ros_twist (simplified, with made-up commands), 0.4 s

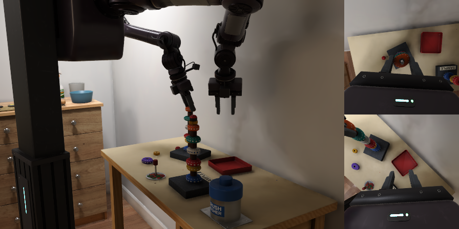R 460 -246 993, 31 21 -93, 57 -82 0, 40. L 502 -32 973, 32 -16 -93, -44 -90 0, 43. Base. Camera -467 -968 1214, 67 72 -20, 73 -68 -2

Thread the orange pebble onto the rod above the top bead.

right_twist: {linear: {x: 0.000, y: 0.000, z: 0.000}, angular: {x: 0.00, y: 0.00, z: 0.00}}
right_gripper: {position: 0.040}
left_twist: {linear: {x: 0.000, y: 0.002, z: -0.003}, angular: {x: 0.00, y: 0.00, z: 0.00}}
left_gripper: {position: 0.062}
cmd_vel: {linear: {x: 0.000, y: 0.000}, angular: {z: 0.000}}
